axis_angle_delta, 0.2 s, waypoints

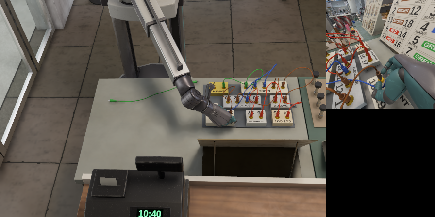R 634 511 36, -56 36 -75, 66 73 -14, 9, tips 17 27 104, 18 66 105, 6 36 86, -9 31 78, -18 32 70. Base. Camera 1809 494 1484, -63 -15 -76, -13 99 -9

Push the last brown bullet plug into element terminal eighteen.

position: -0.1 0.2 0.2; gripper: 0.6; thumb: 0.0 0.3 0.0; index: 0.0 -0.3 0.0; middle: 0.0 0.0 0.0; ring: 0.0 0.0 0.0; little: 0.0 0.1 0.0
base: 0.0 0.0 0.0
